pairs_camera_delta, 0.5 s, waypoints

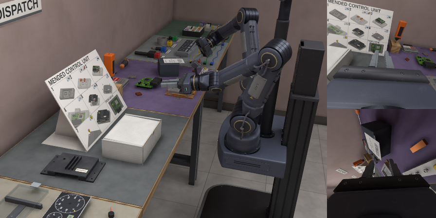R 159 -298 2276, -77 61 -19, 50 76 42, 44. L 5 -106 1703, -96 2 29, 24 -47 85, 16. Base. Camera 788, 3 -91 -42

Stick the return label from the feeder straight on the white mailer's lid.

R: position x=-54 y=+4 z=+0 | L: position x=+0 y=+0 z=+0
